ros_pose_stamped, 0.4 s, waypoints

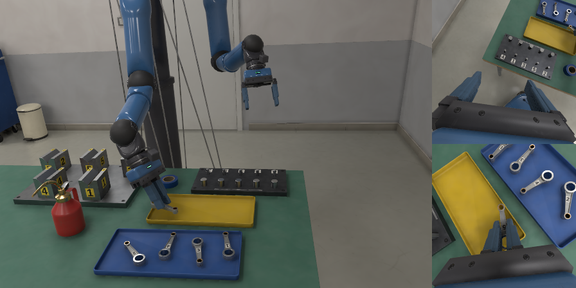R 445 -521 54, 50 4 -87, 9 -100 0, 15. L 475 -44 214, 40 -38 -83, -74 -68 -5, 94. Base. Camera 1126 -1084 597, -59 70 -40, 78 62 -6
right_pose: {position: {x: 0.4445, y: -0.5213, z: 0.0535}, orientation: {x: -0.965, y: -0.043, z: -0.260, w: 0.010}}
right_gripper: {position: 0.0148}
left_pose: {position: {x: 0.4754, y: -0.0442, z: 0.2144}, orientation: {x: 0.874, y: -0.391, z: 0.273, w: 0.095}}
left_gripper: {position: 0.0940}
base: {forward: 0.0000, left: 0.0000, turn_left: 0.000}

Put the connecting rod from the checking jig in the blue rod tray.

right_pose: {position: {x: 0.4448, y: -0.5215, z: 0.0735}, orientation: {x: -0.965, y: -0.043, z: -0.259, w: 0.011}}
right_gripper: {position: 0.0000}
left_pose: {position: {x: 0.4754, y: -0.0440, z: 0.2144}, orientation: {x: 0.874, y: -0.391, z: 0.273, w: 0.095}}
base: {forward: 0.0000, left: 0.0001, turn_left: 0.000}
